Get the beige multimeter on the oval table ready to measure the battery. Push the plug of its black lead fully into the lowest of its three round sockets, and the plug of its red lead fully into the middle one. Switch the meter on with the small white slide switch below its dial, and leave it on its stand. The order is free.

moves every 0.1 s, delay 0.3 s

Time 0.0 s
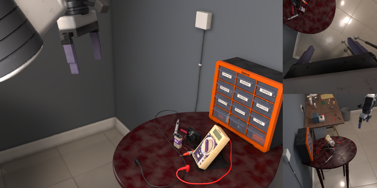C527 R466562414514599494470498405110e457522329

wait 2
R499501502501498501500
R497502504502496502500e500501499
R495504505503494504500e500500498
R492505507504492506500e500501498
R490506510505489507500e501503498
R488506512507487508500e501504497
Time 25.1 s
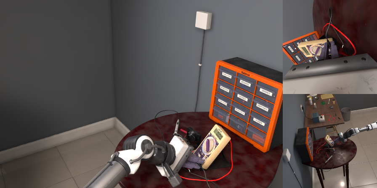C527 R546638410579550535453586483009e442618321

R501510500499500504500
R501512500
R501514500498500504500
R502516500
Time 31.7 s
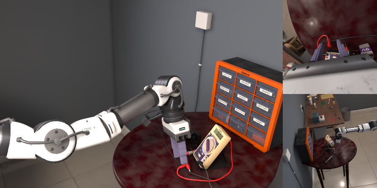C527 R532638414519595475474530592044e452591371

R502509496500498500495
R503508497
R503505499500500500495
R504502502
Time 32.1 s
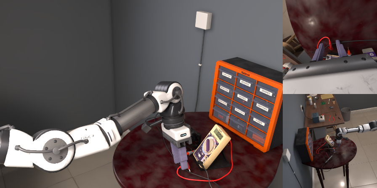C527 R533642411520595476469529591034e452594367

R503501501500500500495
hold
R500500500500500500495
hold
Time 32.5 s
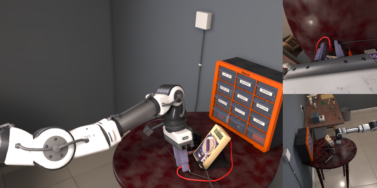C527 R534644411520595477469529591024e452593368

R500500500500500500495
hold
R500500500500500500496
hold
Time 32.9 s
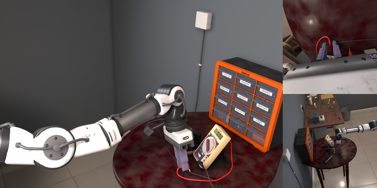C527 R534644411520595476469529590014e452593368

R500500500500500500497
hold
R500500500500500500497
hold
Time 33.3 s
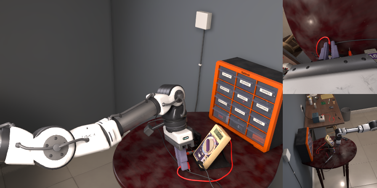C527 R534644411520595476469529590007e452593368

hold
R500501500500500500505
hold
R499499500502500501500
R497496499505501503500
R495493498508501506500
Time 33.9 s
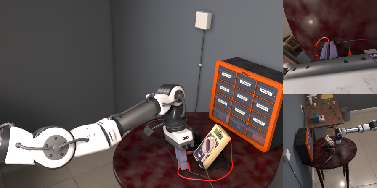C527 R534644411520595476469529590006e452593368

R494493497511500508500
R492494497513498510500
R492496497514498511500
R491498497514498511500
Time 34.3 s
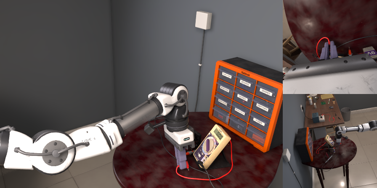C527 R533642411514598485468519593006e453594366

R491498496514498511500
R491499497513499511500
R492500498512499511500
R494501498510499509500
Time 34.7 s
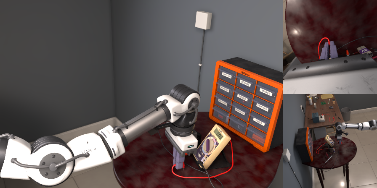C527 R529640409498600505464494593006e454596361

R496501497508500506500
R497504498504500503500
R499507498
R500506499500500500500
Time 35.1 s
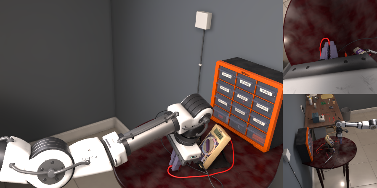C527 R526640408483596521465474590006e455595358

hold
R500503499
hold
hold
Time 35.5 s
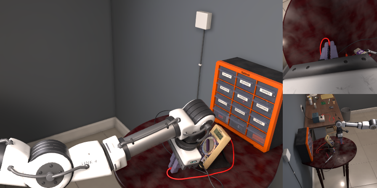C527 R526642407481595524465471589006e455596357

hold
R501503498497500500508
R501503497494500499500
R502503496490500497500
R502502495488501496500
R501502496487501495500
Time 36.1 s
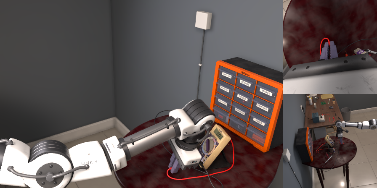C527 R526642407481595523465471589006e455596357

R501501498487500495500
R500500499489500496500
R500500499493500498500
R500500500497500499500
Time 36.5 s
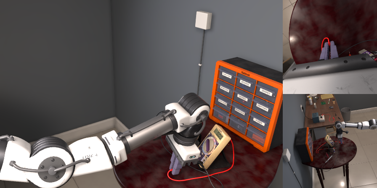C527 R526642406487599508465488593007e455595359

R500500500499500500510
R500500500500500500508
hold
hold
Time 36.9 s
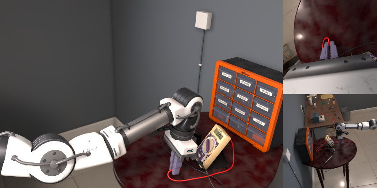C527 R526642405491600497464500593006e454594361

hold
hold
R501500500
R503499501
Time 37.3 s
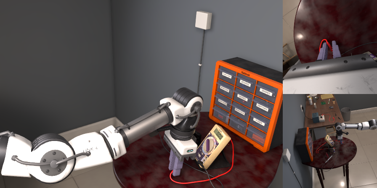C527 R526642405491600497464500593014e454594361

R504498502
R505498502
R505498502
R504499502
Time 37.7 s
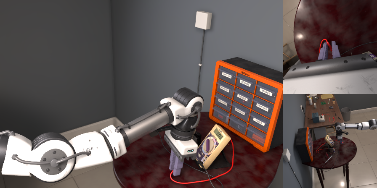C527 R527642405491600497464500593014e455593362

hold
R500500500
hold
hold
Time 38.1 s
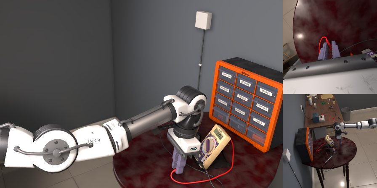C527 R529641406491600497465500593014e456589364

hold
R501501500500495497500
R502502500500490494500
R502502500500489493500
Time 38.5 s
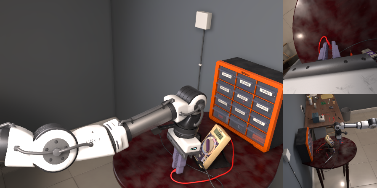C527 R529641406491600497464500593014e456589364

R502501500500489493500e496516487
R502501500500489492500
R501502499500490493500
R501501500500494496500
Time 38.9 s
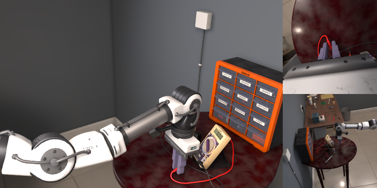C527 R530642406499600497454502589014e454595361

R501500500
R500500500500499500500
R500500500500500500486
hold
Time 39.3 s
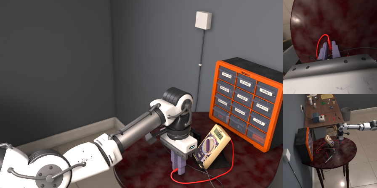C527 R530642406509600497443507582014e453600356

R500500500500500500500
hold
hold
hold
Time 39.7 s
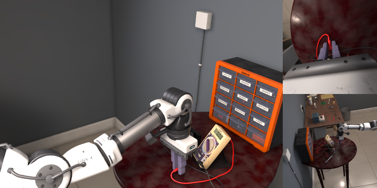C527 R530642406509600497443507582014e453600356

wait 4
R500499500
R500489500
R500479500499499500500
R501477499496494499500
R502483499493488497500
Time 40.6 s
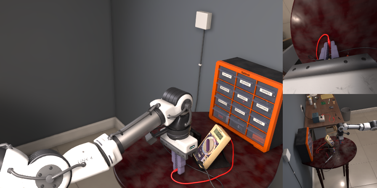C527 R530642406509600497442507581009e453600356

R502491498490485497500
R502496498490485497500
R502497499490485496500
R502498499490485496500
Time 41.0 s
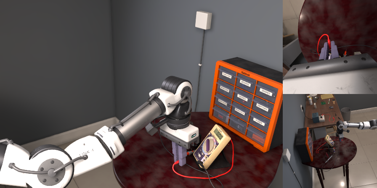C527 R531634406511599493435513575009e454597356

R502498499490485497500
R503498499490485497500
R503498499490485496500
R503498499490485496500
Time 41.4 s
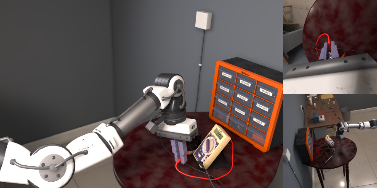C527 R531632405520596481422527556009e455596357

R503498499490485497500
R503498499490485497500
R502498499490485496500
R502498499490485496500
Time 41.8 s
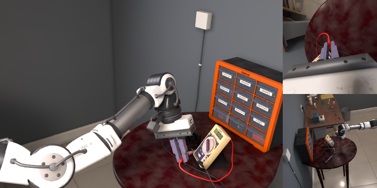C527 R533631405531591473413539531009e455597356

R503498500490485497500
R504497501490485497500
R503497500490485497500
R503497500490485496500
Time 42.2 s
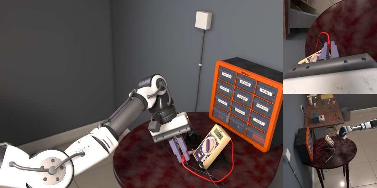C527 R534631405543584468412547505009e454599353

R503498501490485496500e502499487
R503498501490485497500
R503497501490485497500
R502497501490485497500
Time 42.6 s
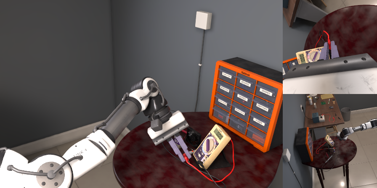C527 R535629405553578467415550481009e455600349

R503497501490485496500
R503498502490485496500
R503498502490485497500
R502498502490485497500
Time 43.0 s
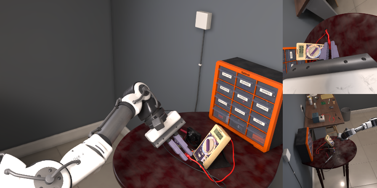C527 R536628405566568469427549452009e455599343

R502497502491485497500
R502497501491485496500
R502497502490484496500
R502498503490484497500
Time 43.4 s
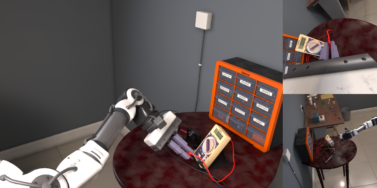C527 R537627406576560476444543430009e456599338

R503498503490485497500
R502498502490485496500
R502497503490485496500
R502497503490485497500
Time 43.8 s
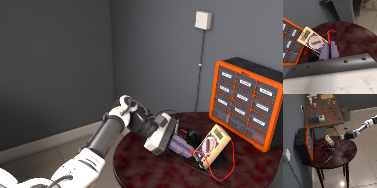C527 R538626407584553487465534413009e456599330

R501498502490485497500
R501499503490485497500
R502498503490485497500
R502500503491485497500
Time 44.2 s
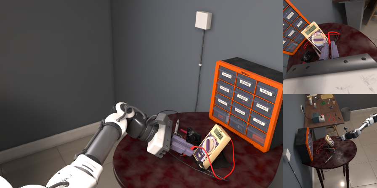C527 R539625408589547499487522403009e456596324

R506504503492486497500
R511510503493489497500
R513514504496494498500
R513515504
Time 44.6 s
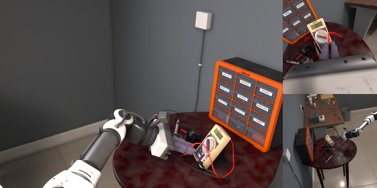C527 R539625410590543513511507401009e457592317

R508509502
R503503500
hold
hold
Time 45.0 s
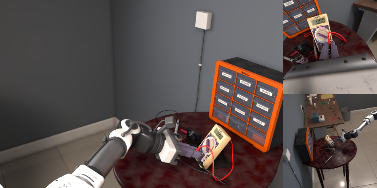C527 R544630411589541519521500402009e457592318

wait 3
R503502500500500501500
R506504501500499501500
R506504501
R504504500
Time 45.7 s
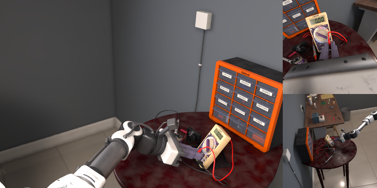C527 R545631411589541519521500402009e457592318

R501503500
R500503500
R500503500
R500503500
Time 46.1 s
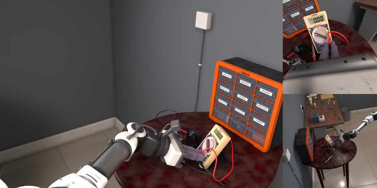C527 R547633412589542520522500402009e457592319

R499503500
R499503500
R499503500
R499504500
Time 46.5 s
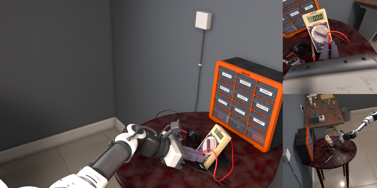C527 R547634412589542520522500402009e457593319

hold
hold
hold
hold
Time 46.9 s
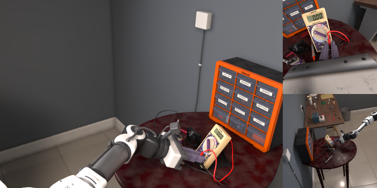C527 R547634412589541520521500402009e457593319

hold
R501501500499499505500
R502499500499497509500
R503498500498498511500
R503498500498499510500
R502499501
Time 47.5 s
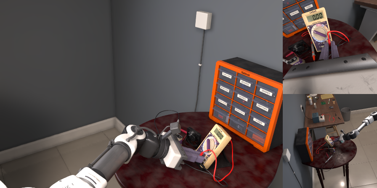C527 R547634412588543520522500402009e457592319

R503501501500500500500
R502503501
R501503500
R501504500500500501500
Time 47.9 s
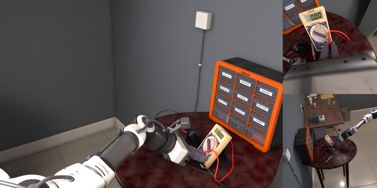C527 R548634412581555521524501403009e459587320

R501505500500500502500
R501506500499500503500
hold
R500506500
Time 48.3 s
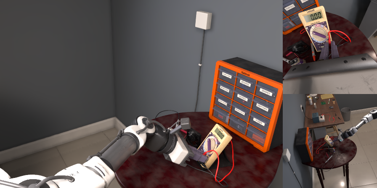C527 R549634412582554521524501403009e459587321

hold
hold
hold
hold
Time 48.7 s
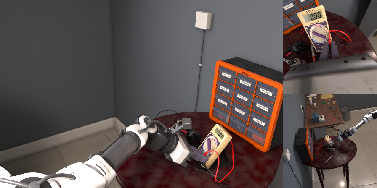C527 R549635412581555521524501403009e460587321

R500504500500500501500
R500502500501500500500
R500500500
R500499500500500500510
R500499500500500500504
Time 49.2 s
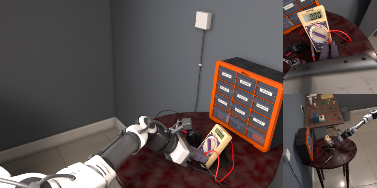C527 R549635412581554521524501403009e460587321

hold
hold
hold
hold
R499499500e502495500
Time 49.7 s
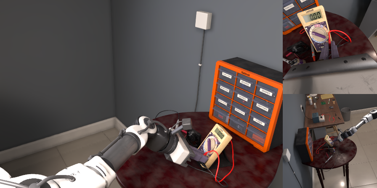C527 R549634412581554521524502403010e459587321

R492495498e501494494
R484490496500500500511e498497487
R479486495
R479485495502502501520
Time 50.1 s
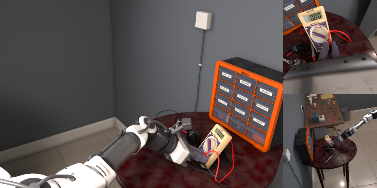C527 R549634412581554521524502403013e460586321

R487489496506506503500
R496493498510510505522
R502496500512512506500
R504497501512512506508
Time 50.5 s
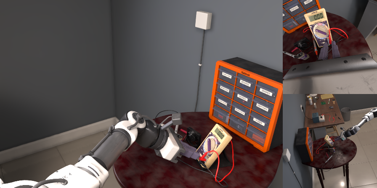C527 R541629410581554521523503403018e459585315

R504497500512512506500
R504496500513513506507
R504497500513513506500
R504497501513512506508
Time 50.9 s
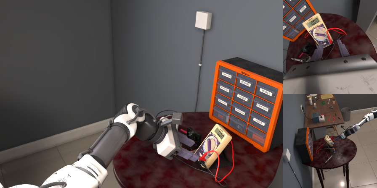C527 R541626410579558517506520402048e458588316

R503497501512512506500
R504497500512512506508
R504496501513512506500
R504497501513512506507
